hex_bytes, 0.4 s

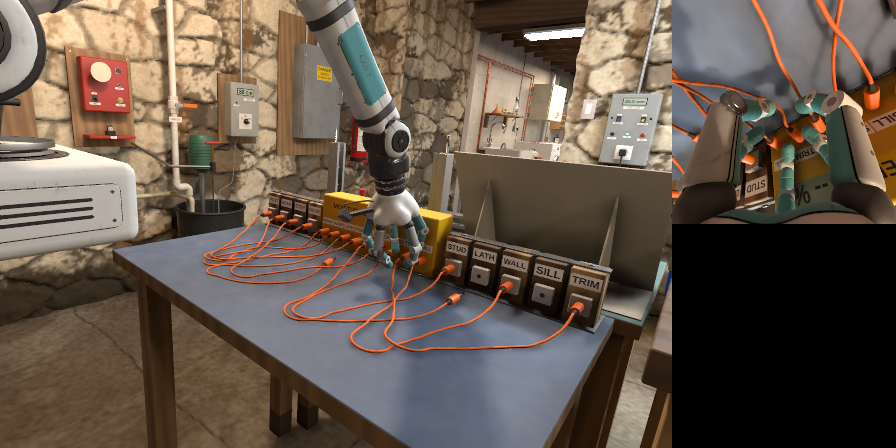R 142 263 806, 19 96 21, 61 -28 74, 53, tips 0 -30 145, 33 -10 146, 18 26 146, -19 36 146, -33 -10 146. Base. Camera 1074, 1 24 97, 100 -6 0

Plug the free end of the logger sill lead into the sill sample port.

66975F6708AB82656CB7080080480E7AD80E80E80080080082074480A85180F80A800800800
